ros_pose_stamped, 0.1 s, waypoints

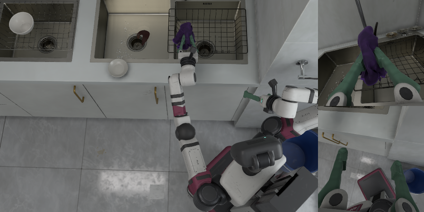R 237 -250 923, 60 -15 -79, -64 -68 -36, 100. L 649 -229 929, 72 -68 -9, -69 -73 1, 9. Camera 101 352 2344, 27 -18 -95, -68 -73 -5
right_pose: {position: {x: 0.2371, y: -0.2504, z: 0.9231}, orientation: {x: -0.858, y: 0.395, z: -0.321, w: 0.062}}
right_gripper: {position: 0.1000}
left_pose: {position: {x: 0.6487, y: -0.2289, z: 0.9294}, orientation: {x: 0.687, y: -0.271, z: 0.626, w: 0.251}}
left_gripper: {position: 0.0088}

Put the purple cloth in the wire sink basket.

right_pose: {position: {x: 0.2370, y: -0.2499, z: 0.9235}, orientation: {x: -0.859, y: 0.395, z: -0.320, w: 0.063}}
left_pose: {position: {x: 0.6481, y: -0.2435, z: 0.9155}, orientation: {x: 0.690, y: -0.273, z: 0.621, w: 0.252}}
left_gripper: {position: 0.0061}
